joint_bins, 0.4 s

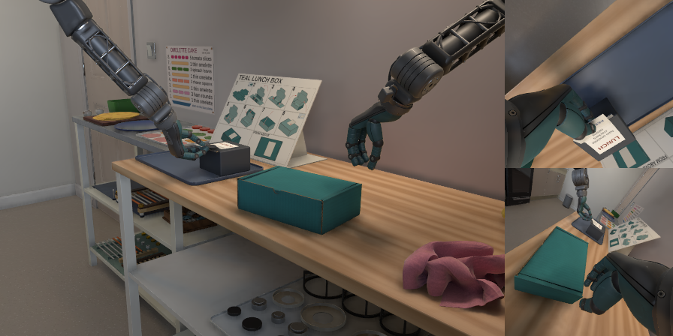R joints -24 63 -100 114 -82 -60 101, -115 -196 993, 0 0 -100, 78 62 0, 25, tips 15 27 125, 21 66 125, 4 67 125, -12 67 122. L joints -6 67 -76 107 -60 -18 -86, 204 228 947, 65 -71 -26, 18 -19 97, 0, tips 16 -40 124, 21 -51 125, 4 -51 125, -12 -47 122. Torso joints 746. Base. Camera -1119 -41 1250, 96 9 -27, 9 -100 0

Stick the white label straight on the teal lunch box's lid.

128 129 128 128 128 128 128 65 128 128 128 128 128 128 128 128 128 128 128 128 132 154 113 182 167 100 87 2 128 128 128 128 128 128 128 128 128 128 128 128 128 128 128 128
